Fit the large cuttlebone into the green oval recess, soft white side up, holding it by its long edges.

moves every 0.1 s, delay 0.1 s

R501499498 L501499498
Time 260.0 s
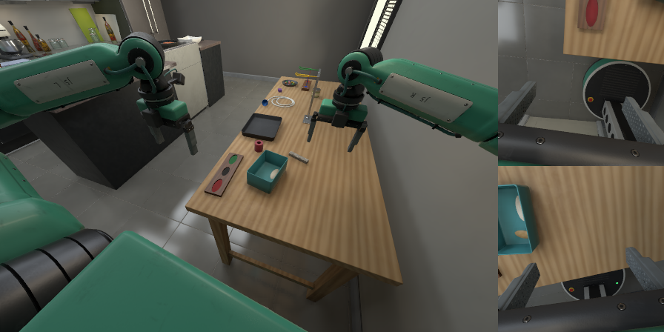C544 R564581361499600500591500458110e619540287 L450575347500600500591500458110e365537315

L506502502
L514506507500500500492e511492512
L525511514500501500500e518487520
L534515519500501499483e526480525
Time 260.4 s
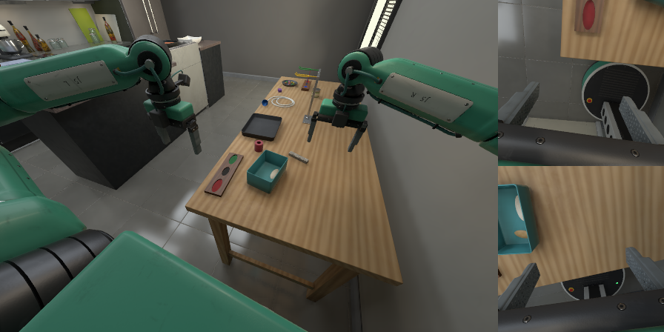C544 R564581361500600500591500458110e620540287 L455577350499600500591500458102e368535317

L539517522500501499500e531477527
L541519524500502499483e537479529
L542520524500502498500e540482529
L543520525500502498484
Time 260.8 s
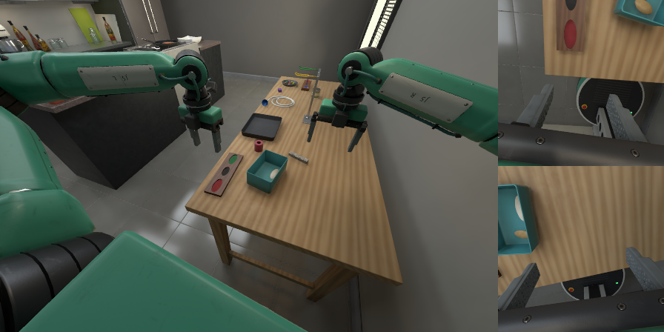C544 R564581361500600500591500458110e619540287 L473586361501600498589499455068e385525331

L542519525
L542520524500502498489
L542520524
L543519525500502498500e546501524
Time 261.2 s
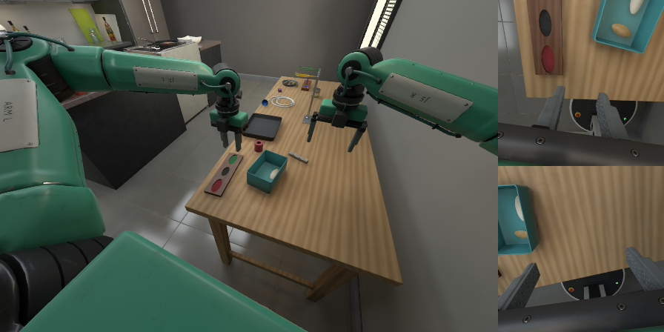C544 R564581361500600500591500458110e619540287 L491596372502600497588497453040e403523343

L543519525500502498500e547503522
L542520524501502498500e546508520
L542521524501502498500e546511518
L541521524500501498500
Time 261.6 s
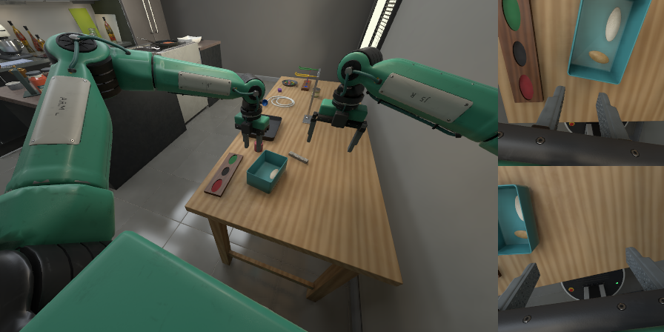C544 R564581361500600500591500458110e619540287 L508605383504600497587495450040e422525351

L539525523500501498500
L534532521
L527537516501501499500
L520539511500502499500
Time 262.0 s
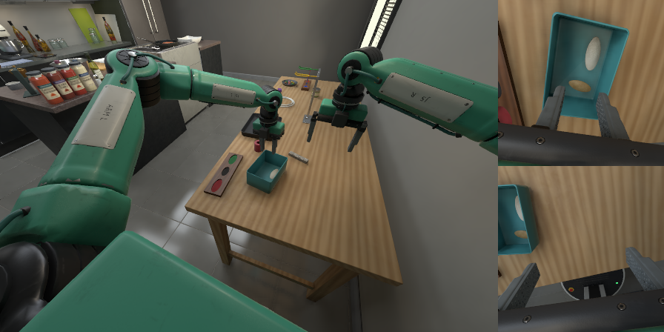C544 R563581361499600500591500458110e619540287 L522616391506600496586493449040e435532356

L512539508e522524506
L507535505501500499500
L505530502
L503525501
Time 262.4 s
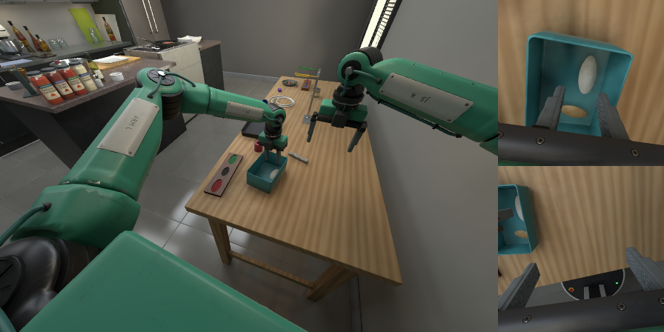C544 R563581361499600500591500458110e619540286 L527633394506600495585492448040e444542358

L502519501
L502513501
L501507500
hold
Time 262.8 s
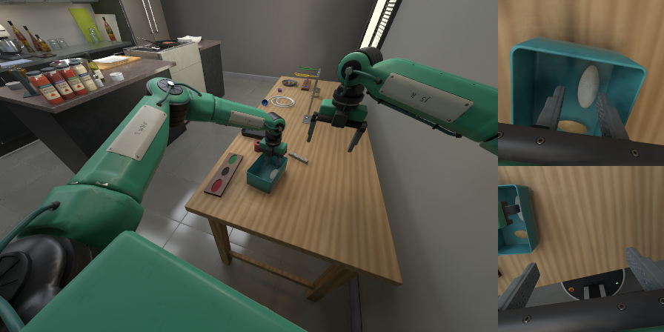C544 R563581361499600500591500458110e619540286 L528641395507600496585492448040e447547359

hold
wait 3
L500498498
hold
hold
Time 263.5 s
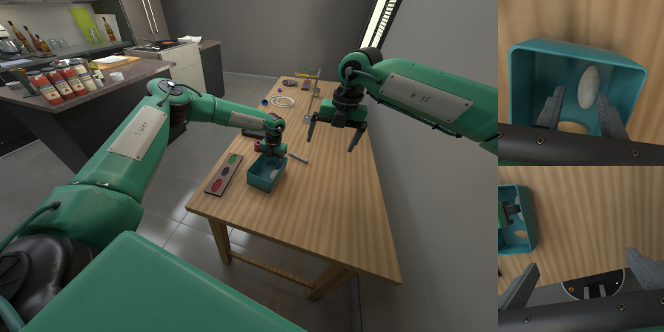C544 R563581361499600500591500458110e619540286 L528641395507600496585492448040e447548359

L500499498
L502503495500499500500
L505508492500498500500
L505512492500498500500
L503513495
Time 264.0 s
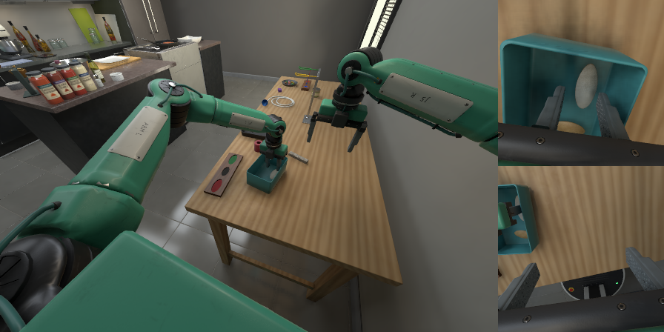C544 R563581361499600500591500458110e619540287 L529643394507600496586492449040e448548359

L501512497
L501510498
L501508499
L501506499e509503500
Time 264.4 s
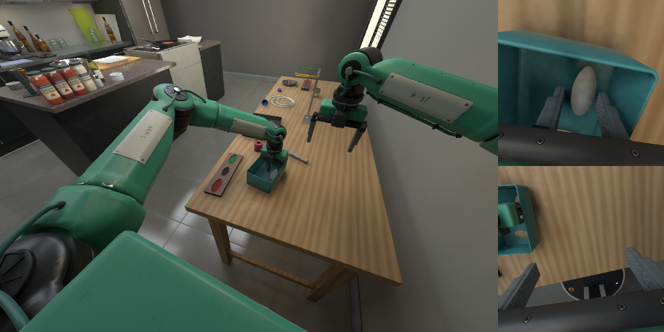C544 R563581361499600500591500458110e619540286 L530648392507600496586492450040e449552360

L500503499502500504500e513499499
L498500499504500507500
L499499499504500505500
hold
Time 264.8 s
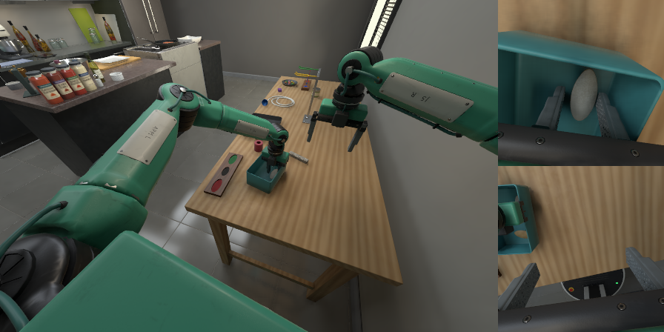C544 R563581361499600500591500458110e619540286 L530650393502600499587498450040e453551359

hold
L499499499500500500497
hold
L500499499500500500497
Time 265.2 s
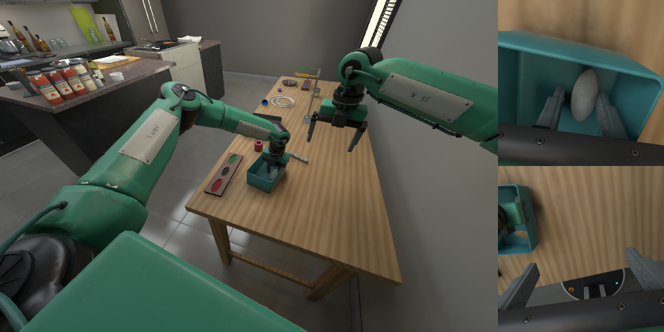C544 R563581361499600500591500458110e619540286 L530650393500600500587500450037e454550359

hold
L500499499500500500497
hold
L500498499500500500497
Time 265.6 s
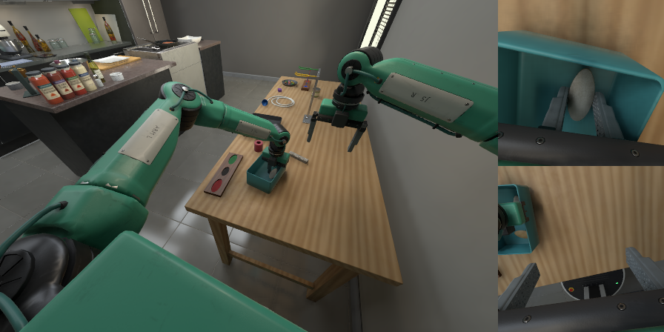C544 R563581361499600500591500458110e619540286 L529650393500600500587500450032e454550359

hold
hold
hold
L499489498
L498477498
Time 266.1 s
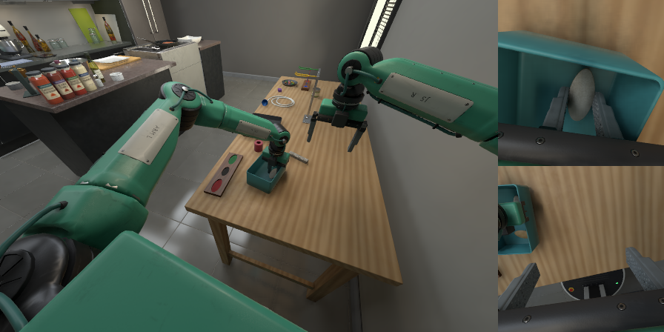C544 R563581361499600500591500458110e619540287 L530650393500600500587500450031e454550359

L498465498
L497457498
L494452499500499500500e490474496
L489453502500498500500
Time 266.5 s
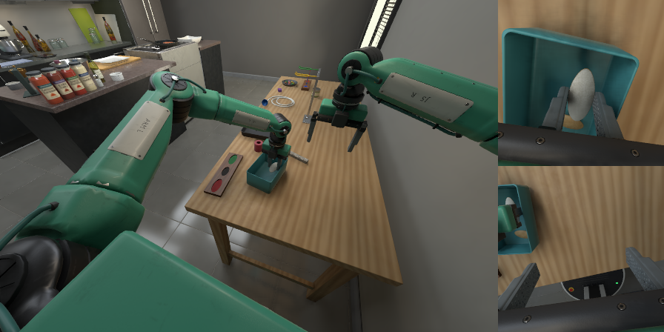C544 R563581361499600500591500458110e619540286 L529637392500600500587500450031e450543359

L477466509500497500500
L464481516499496500500
L457496521499495500500
L456505523500495500500e475506499
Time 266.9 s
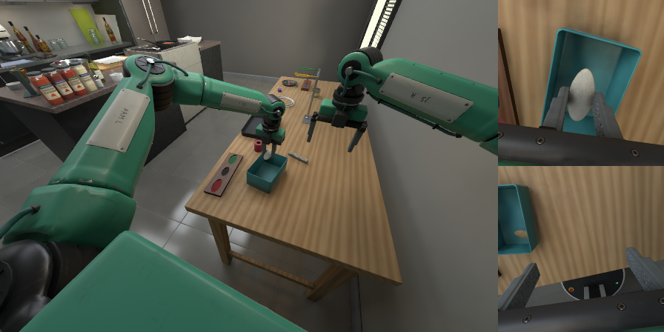C544 R563581361499600500591501458110e619540287 L519622397501600500589500454031e440535357

L456510523500495501500e476514500
L457509522500495501500e474520500
L457511522500495500500e476518499
L458513521501495500500
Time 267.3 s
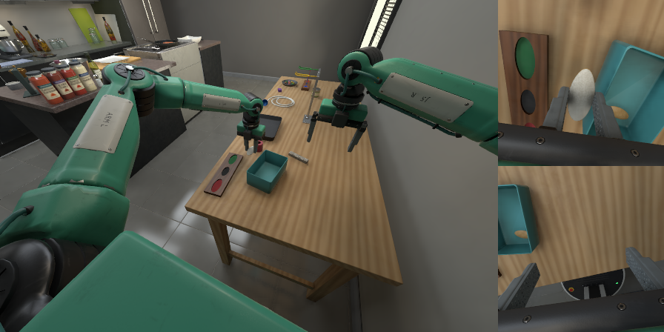C544 R563581361499600500591501458110e619540286 L500626407500600500592500461031e427540356

L463516519501496501500
L470518516500497501500
L478520511500497500500
L484520507
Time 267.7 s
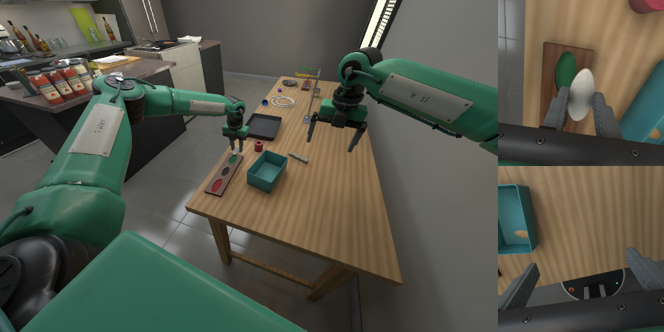C544 R564581361500600500591500458110e619540287 L485633415500600500594500466031e420545355

L491517503501499500500
L497512501
L500506499
hold
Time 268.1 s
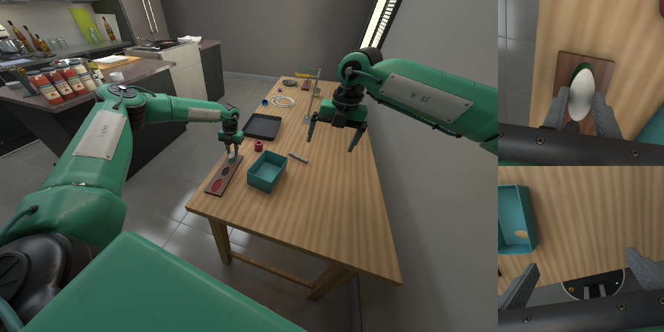C544 R564581361500600500591500458110e619540286 L480641418500600500595500468031e419550356

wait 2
L500499499
hold
L500504497500501500500
L500509495500502500500
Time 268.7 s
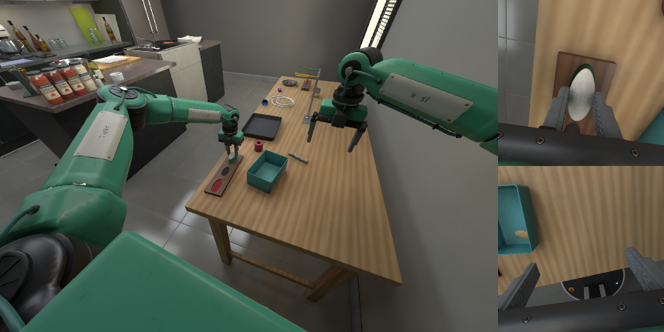C544 R564581361500600500591500458110e619540286 L480642418500600500595500468031e419550356

L500512496
L500510497
L501507498
L500504498
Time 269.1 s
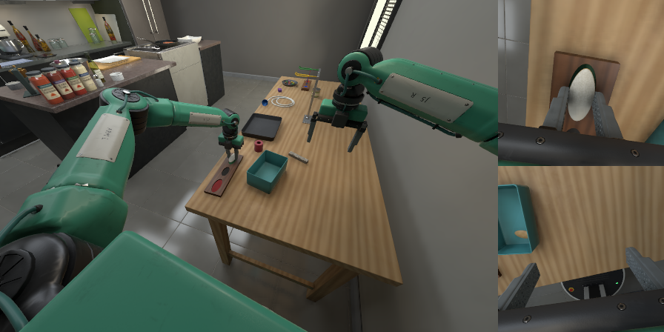C544 R564581361500600500591500458110e619540286 L480647416500600500594500467031e419553356

L500502499
hold
hold
hold
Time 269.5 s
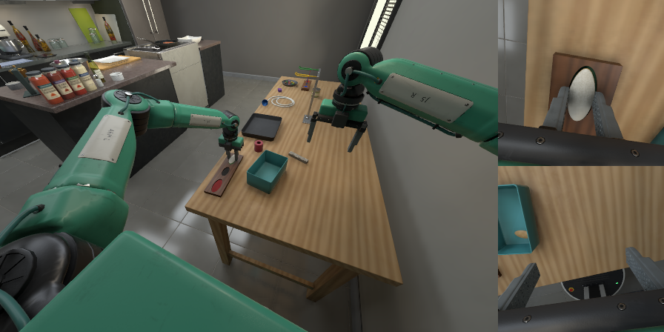C544 R564581361500600500591500458110e619540286 L480648417500600500594500467031e419553356

L501498498500500500510
hold
hold
hold
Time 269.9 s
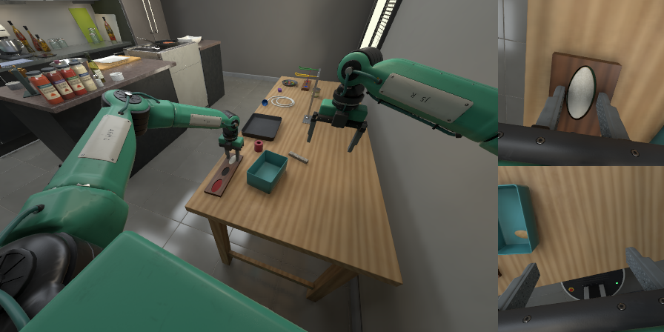C544 R564581361499600500591500458110e619540286 L480648417500600500594500467041e419553356

L500493499e505495501
L500484499e503490500
L500471499500500500512e499489499
L500461498e495487497
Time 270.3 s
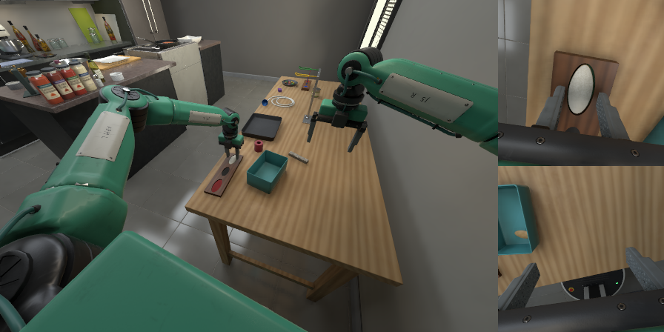C544 R564581361499600500591500458110e619540286 L480644417500600500594500467041e419551356

L500455498500500500520e496483497
L501455498e499480497
L501461499500500501506e501485498
L500469499e501489498
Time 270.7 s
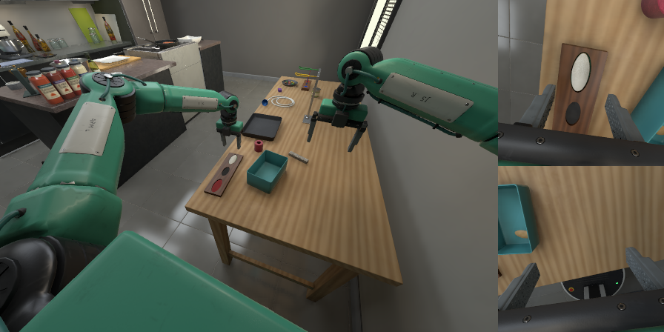C544 R564581361500600500591500458110e619540287 L480626417500600500594500467070e416543354

L500481499
L500491499
hold
hold
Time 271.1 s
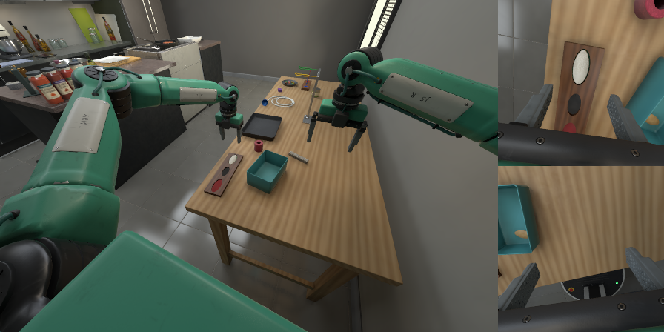C544 R564581361499600500591500458110e619540286 L480619417500600500594500467070e415539353

hold
hold
hold
hold
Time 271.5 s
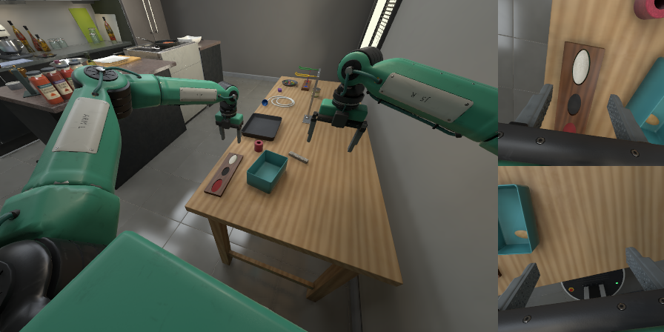C544 R564581361499600500591500458110e619540286 L480619417500600500594500467070e415539353

hold
hold
hold
hold
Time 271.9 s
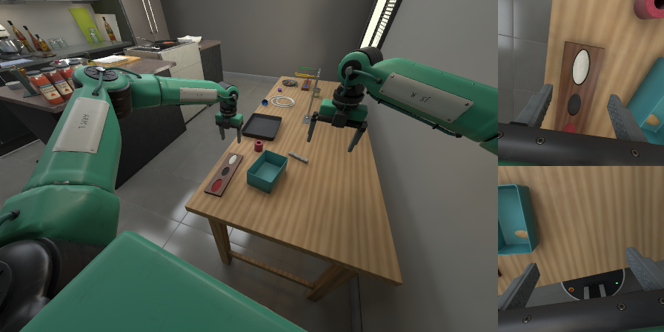C544 R564581361499600500591500458110e619540286 L480619417500600500594500467070e415539353

done
